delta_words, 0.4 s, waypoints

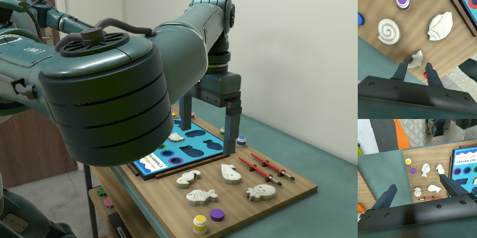R 52 231 495, 0 100 0, -59 0 81, 110. L -223 354 1049, 0 100 0, -49 0 -87, 44. Base. Camera 431, 0 38 93, 100 -1 0

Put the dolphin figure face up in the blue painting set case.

R right 0 L down 36 tipaway 0 B500500500
